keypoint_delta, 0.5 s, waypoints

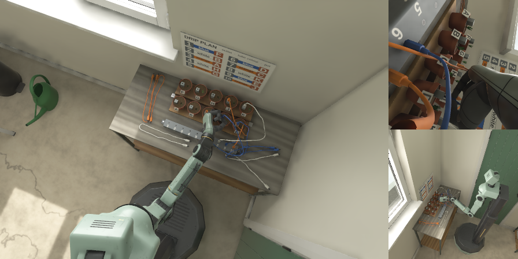R 147 1398 426, 81 34 48, -51 -1 86, 0, tips 23 42 129, 24 67 132, 8 54 76, -13 51 68. Base. Camera 1519, 0 97 24, 100 0 0

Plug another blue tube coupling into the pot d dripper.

R503521498499499499499499499t504525485i506476482m500500499r500499501 B500500500
